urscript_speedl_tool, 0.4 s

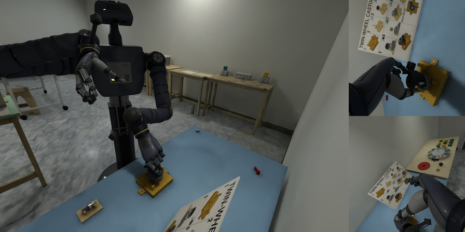R -185 134 447, 76 60 -26, -40 11 -91, 96, tips 15 -12 123, 21 106 124, 4 106 125, -13 107 122, -28 104 102. L -50 458 471, 39 91 14, -35 0 94, 30, tips 15 -16 124, 15 -77 125, 7 -45 63, -10 -43 56, -22 -42 51. Base. Camera 549, 2 44 90, 100 -5 0

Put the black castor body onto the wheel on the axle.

speedl(in_tool([0.000, 0.000, 0.000, 0.00, 0.00, 0.00]), a=5) # right
rq_move(0) # right
set_thumb([0.000, 0.000, 0.000]) # right
set_index([0.000, 0.000, 0.000]) # right
set_middle([0.000, 0.000, 0.000]) # right
set_ring([0.000, 0.000, 0.000]) # right
set_little([0.000, 0.000, 0.000]) # right
speedl(in_tool([0.006, -0.001, 0.012, 0.00, 0.00, 0.00]), a=5) # left
rq_move(214) # left
set_thumb([0.000, 0.000, 0.000]) # left
set_index([0.000, 0.000, 0.000]) # left
set_middle([0.000, 0.000, 0.000]) # left
set_ring([0.000, 0.000, 0.000]) # left
set_little([0.000, 0.000, 0.000]) # left
set_base([0.000, 0.000, 0.000])
